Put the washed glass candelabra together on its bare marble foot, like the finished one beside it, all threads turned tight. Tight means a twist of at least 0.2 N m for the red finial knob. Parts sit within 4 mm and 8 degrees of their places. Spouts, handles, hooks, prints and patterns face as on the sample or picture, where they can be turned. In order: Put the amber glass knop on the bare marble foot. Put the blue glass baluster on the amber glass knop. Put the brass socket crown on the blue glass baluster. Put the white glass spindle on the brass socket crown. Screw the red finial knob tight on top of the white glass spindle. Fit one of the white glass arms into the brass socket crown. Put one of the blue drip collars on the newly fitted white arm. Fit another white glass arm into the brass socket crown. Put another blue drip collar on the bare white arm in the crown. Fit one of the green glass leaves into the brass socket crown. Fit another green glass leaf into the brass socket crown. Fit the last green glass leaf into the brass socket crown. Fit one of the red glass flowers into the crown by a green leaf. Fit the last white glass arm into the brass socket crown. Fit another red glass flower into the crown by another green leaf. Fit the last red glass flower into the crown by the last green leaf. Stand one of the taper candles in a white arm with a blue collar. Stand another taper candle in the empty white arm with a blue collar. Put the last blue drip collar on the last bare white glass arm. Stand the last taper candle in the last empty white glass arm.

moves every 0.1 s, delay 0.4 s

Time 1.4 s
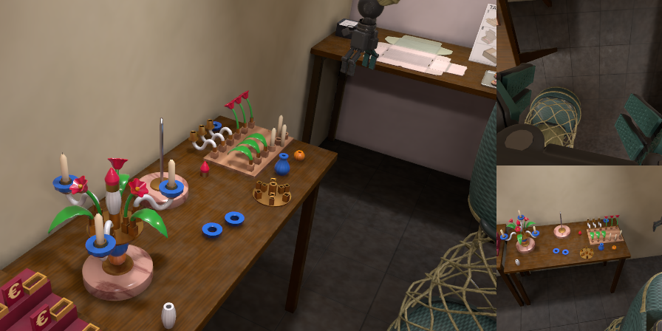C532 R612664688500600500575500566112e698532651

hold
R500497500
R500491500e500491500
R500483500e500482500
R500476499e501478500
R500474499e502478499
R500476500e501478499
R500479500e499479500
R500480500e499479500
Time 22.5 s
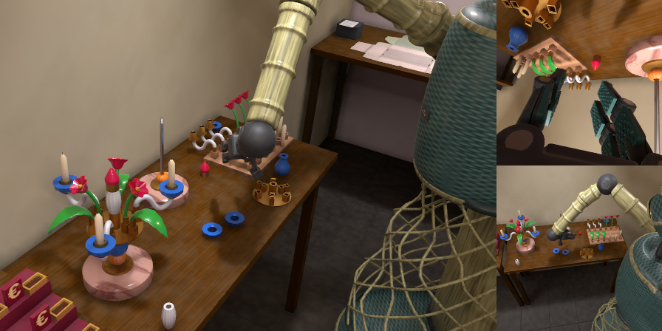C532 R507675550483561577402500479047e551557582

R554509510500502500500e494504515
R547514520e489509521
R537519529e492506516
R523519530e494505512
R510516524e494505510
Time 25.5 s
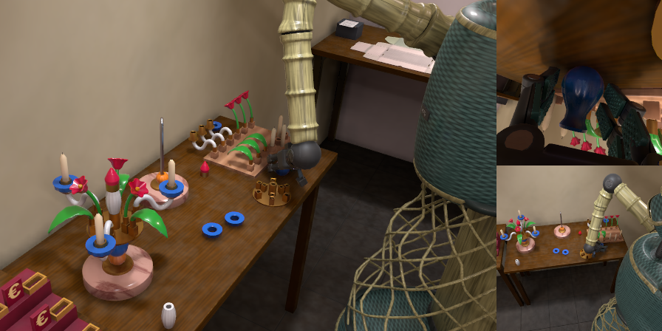C532 R543714601484562577402500480063e541569604

R500499500500500500460
R500500500500500500460
R500500500500500500490
R500498500500500500490
R499490500500500500490
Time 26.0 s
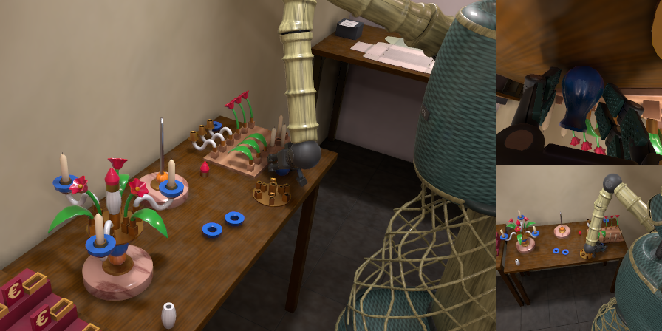C532 R543714601484562577402500480051e541568604

R498478499e507482508
R492466496e511473512
R484458494e515467511
R476456492e516467510
R470458489e515471508
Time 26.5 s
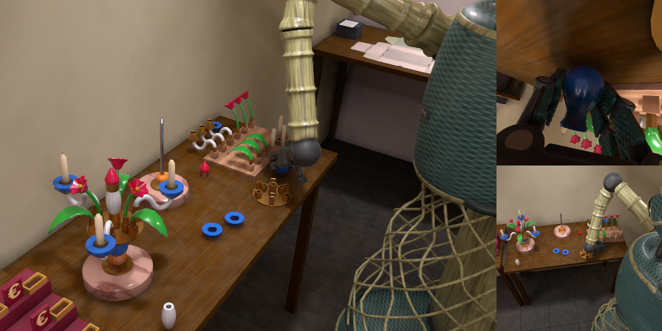C532 R542711601484562577402500480046e542567605

R468460488e514476506
R467461487e513479504
R466463487e511482503
R465463487e510485501
R465464486e509487500
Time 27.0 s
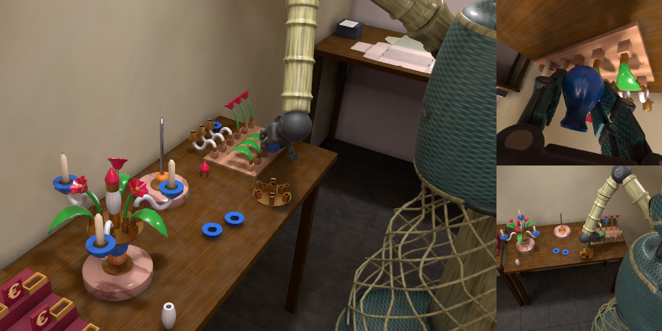C532 R531688597484562577402500480046e549550611

R464464486e508489498
R464465485e506491496
R464466485e504494495
R463467485500499501500e503496493
R462468484e501498491
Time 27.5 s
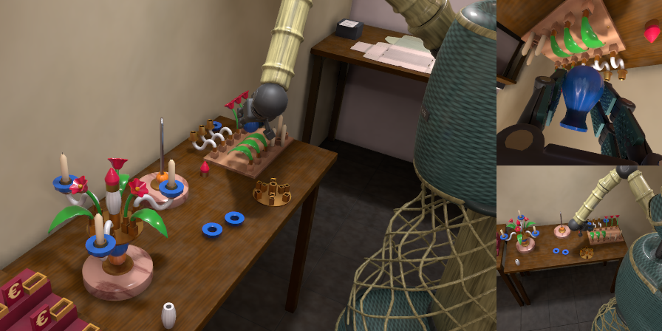C532 R512668589485562577402500480046e555541613

R461469483e499502489
R460472483e496506487
R458475483e494510484
R456479483e492514482
R454486482e488521479
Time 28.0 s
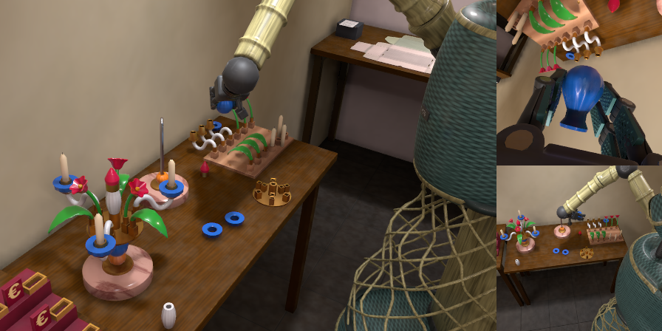C532 R492650579484562576402500480046e557538610

R453494482e486527476
R455505484500499501500e484533476
R461515486
R474520491
R486521496
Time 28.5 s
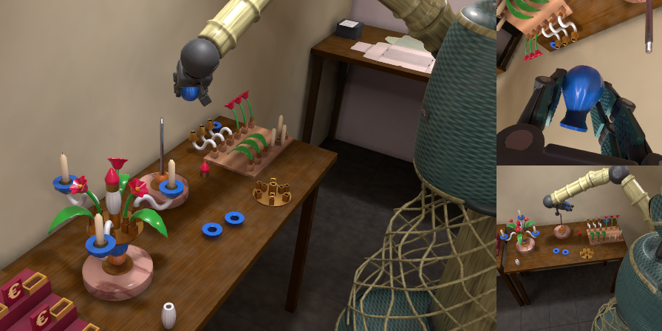C532 R468638569485563576402500480046e553546601

R495513498
hold
R501500500
hold
R501501500
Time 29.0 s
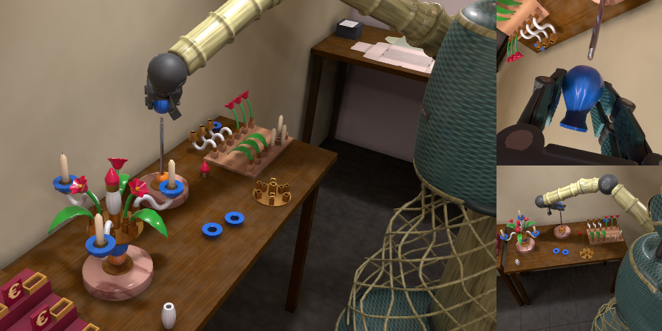C532 R453647563484562576402500480046e546562590

R501506501499500499500
R502511501498500499500
R502512501
R501511500e496508503
R501518500
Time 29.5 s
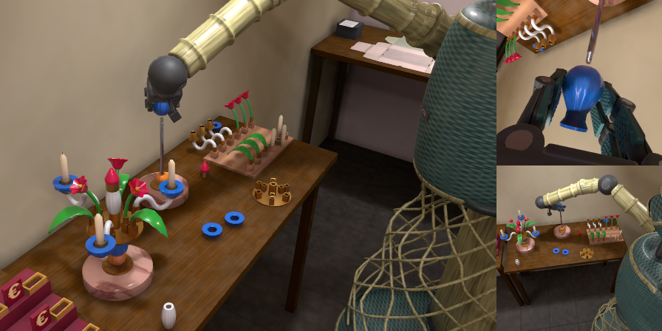C532 R453648563484563576402500479046e546563590

R501527501
R501534500
R501538500e492523496
R501540500e492525498
R501541500e492526498
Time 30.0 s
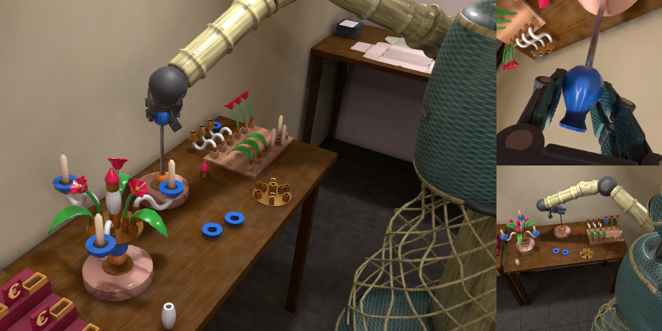C532 R453656563484564575402500479045e544567591

R501539500
R502538500
R501537500
R501534500e495525498
R501524500
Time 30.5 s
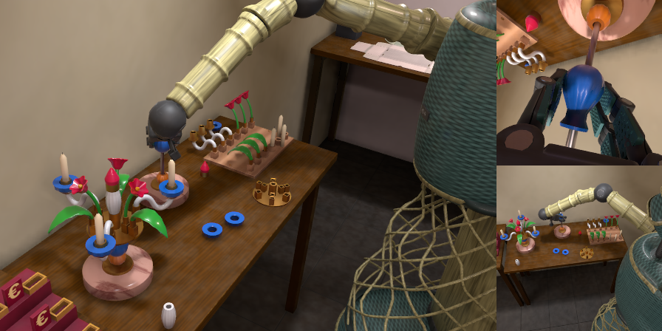C532 R453678563484564575402500480045e540579589

R501514500
hold
R501501499
hold
hold
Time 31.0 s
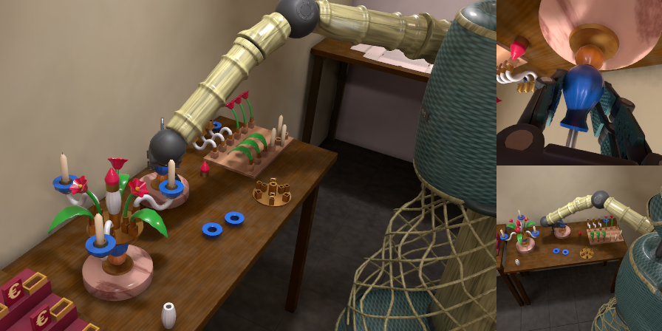C532 R453695564484564575402500479045e538592586

R501501500499500500514
hold
R501501500500500500500
hold
hold
hold
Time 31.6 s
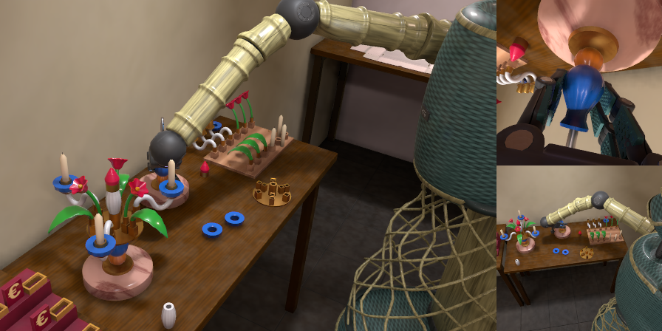C532 R453695563484564575402500479046e538593586

R501492492
R503485483
R504481478
R505480478
R507477484500498500500e504484497
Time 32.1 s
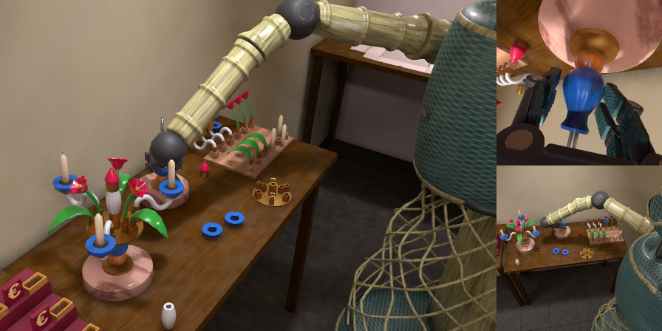C532 R453696563484564575402500479059e538593586

R512472490500495500500
R520462493500493500500
R528456492500492500500
R534456491500492500500e517446511
R538460491501492499500e519450512
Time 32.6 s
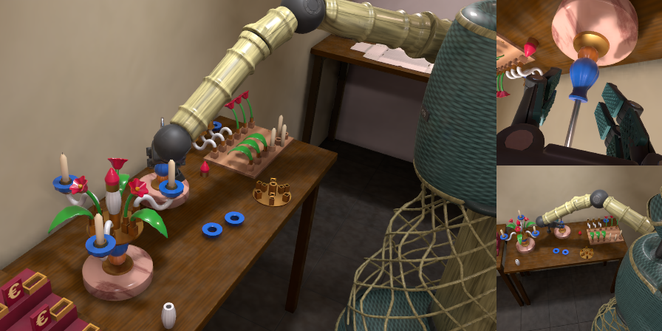C532 R457684553482564575403500477059e540587581

R542466490501491499500e520454509
R545471490500492500500e522457507
R549477489500492500500e522461505
R552483489501492499500e521466503
R554491491501492499500e519472501
